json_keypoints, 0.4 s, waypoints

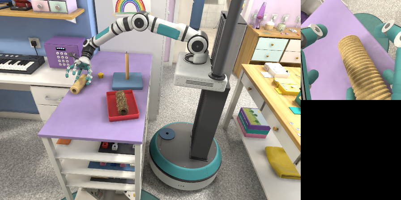R 755 197 869, -3 85 -53, 2 -53 -85, 117, tips 0 -67 147, 64 -21 146, 39 54 146, -39 54 147, -64 -21 146. Base. Camera 132 1165 1505, 13 -80 -59, -98 -20 4
{"arm": {"points": [758.2, 95.1, 932.8, 754.1, 233.0, 927.5, 756.2, 160.7, 811.3], "thumb": [0.0, -66.7, 146.9], "index": [63.8, -20.6, 146.4], "middle": [39.2, 53.6, 146.4], "ring": [-38.9, 53.5, 146.7], "little": [-63.7, -20.6, 146.4]}, "base": [0.0, 0.0, 0.000]}

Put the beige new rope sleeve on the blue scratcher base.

{"arm": {"points": [758.7, 95.3, 919.0, 755.0, 225.6, 901.3, 756.5, 168.7, 809.9], "thumb": [0.0, -56.7, 146.8], "index": [46.6, -14.8, 146.5], "middle": [28.1, 38.2, 146.4], "ring": [-27.9, 38.3, 146.7], "little": [-46.6, -14.8, 146.6]}, "base": [-0.2, 0.0, 0.000]}
